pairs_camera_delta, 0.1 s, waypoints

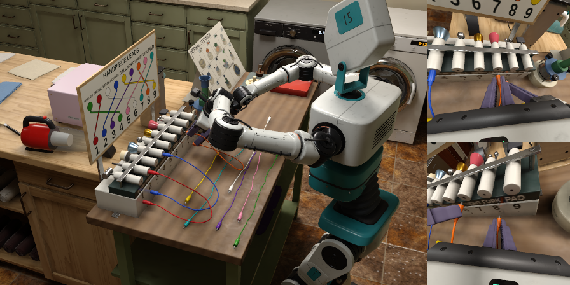R -61 -1 1953, -66 69 28, 32 -8 95, 11. L -85 -42 1852, -44 41 79, 33 -75 57, 11. Base. Camera 1119, 0 -84 -55

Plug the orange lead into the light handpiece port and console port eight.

R: position x=-9 y=-2 z=+3 grip=-11 | L: position x=-10 y=-3 z=+5 rotation rx=+0.0 ry=-0.1 rz=-0.1 grip=-11 | base forward=+0 left=+0 turn_left=+0.0
